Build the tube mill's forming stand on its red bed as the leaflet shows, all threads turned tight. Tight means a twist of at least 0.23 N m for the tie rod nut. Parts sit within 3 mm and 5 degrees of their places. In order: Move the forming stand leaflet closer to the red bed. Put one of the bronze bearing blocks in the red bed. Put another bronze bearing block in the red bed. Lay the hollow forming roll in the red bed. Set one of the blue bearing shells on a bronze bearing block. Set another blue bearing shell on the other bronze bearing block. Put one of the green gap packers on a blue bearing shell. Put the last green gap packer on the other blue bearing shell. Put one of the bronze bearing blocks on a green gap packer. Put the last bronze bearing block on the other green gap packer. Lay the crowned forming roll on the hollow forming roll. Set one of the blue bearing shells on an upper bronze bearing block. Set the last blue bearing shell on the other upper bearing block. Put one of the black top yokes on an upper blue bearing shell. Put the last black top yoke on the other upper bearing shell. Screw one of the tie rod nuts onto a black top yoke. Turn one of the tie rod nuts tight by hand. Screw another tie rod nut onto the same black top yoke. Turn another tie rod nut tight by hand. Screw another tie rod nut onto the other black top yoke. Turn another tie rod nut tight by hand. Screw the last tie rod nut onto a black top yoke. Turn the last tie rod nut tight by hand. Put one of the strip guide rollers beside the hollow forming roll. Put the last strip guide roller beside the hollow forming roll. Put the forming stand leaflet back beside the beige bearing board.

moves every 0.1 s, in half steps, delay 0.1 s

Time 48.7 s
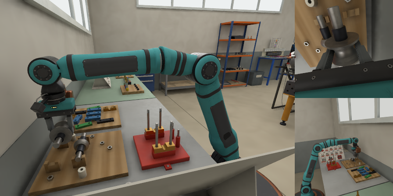C519 R423577370500600500403500474051

R622450518
R629456522
R631460522
R630464524
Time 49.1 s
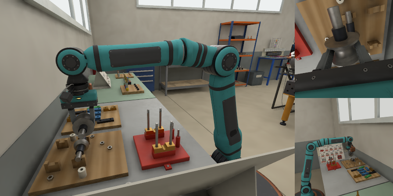C519 R444570373500600500403500475050

R632466524
R634466527
R633468529
R633470529
